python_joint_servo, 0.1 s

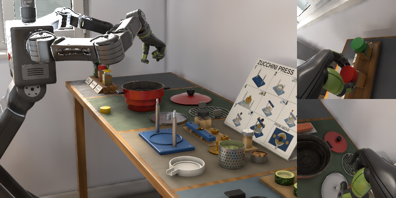R joints 95 56 -77 111 -101 73 -146, 499 -193 234, 0 0 -100, 92 38 0, 30, tips 16 16 107, 16 78 107, 6 43 75, -10 40 66, -21 39 59. L joints 106 52 -118 86 92 -111 164, 441 417 113, 0 -1 -100, 70 -71 0, 40, tips 16 -20 124, 24 -75 126, 6 -75 125, -10 -41 64, -21 -39 58. Torso joints 434. Base. Camera -197 -1999 611, 34 90 -27, 94 -35 -1
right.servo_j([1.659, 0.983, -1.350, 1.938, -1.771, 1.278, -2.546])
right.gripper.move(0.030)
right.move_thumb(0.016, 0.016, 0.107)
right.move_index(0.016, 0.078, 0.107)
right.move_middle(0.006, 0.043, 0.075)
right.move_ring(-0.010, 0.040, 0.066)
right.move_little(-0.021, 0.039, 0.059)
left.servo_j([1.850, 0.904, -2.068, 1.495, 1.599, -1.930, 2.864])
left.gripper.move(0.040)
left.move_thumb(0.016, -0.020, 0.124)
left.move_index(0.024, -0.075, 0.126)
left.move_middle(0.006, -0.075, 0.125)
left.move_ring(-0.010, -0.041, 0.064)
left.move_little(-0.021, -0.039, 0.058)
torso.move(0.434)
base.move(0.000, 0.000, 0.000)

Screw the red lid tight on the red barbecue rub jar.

right.servo_j([1.657, 0.984, -1.351, 1.942, -1.773, 1.277, -2.544])
right.move_thumb(0.016, 0.015, 0.107)
right.move_ring(-0.010, 0.040, 0.065)
right.move_little(-0.022, 0.039, 0.058)
left.servo_j([1.914, 0.959, -2.129, 1.680, 1.431, -1.846, 2.641])
left.gripper.move(0.024)
left.move_thumb(0.016, -0.044, 0.118)
left.move_index(0.023, -0.062, 0.122)
left.move_middle(0.006, -0.062, 0.121)
left.move_ring(-0.010, -0.041, 0.061)
left.move_little(-0.021, -0.040, 0.057)
torso.move(0.435)
